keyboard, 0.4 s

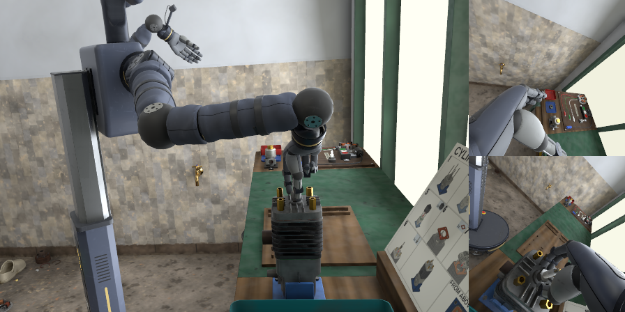R 111 313 847, 0 100 0, -7 0 100, 29, tips 15 25 124, 24 69 126, 6 68 126, -10 40 66, -21 39 59. L -159 21 1868, 82 54 -17, 1 -32 -95, 96, tips 15 12 123, 21 -106 124, 4 -106 125, -13 -107 122, -28 -104 102. Base. Camera 576, -2 26 97, 100 7 0

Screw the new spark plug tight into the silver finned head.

R> x13 thumb 1 6 0 index 0 -7 0 middle 0 -7 0
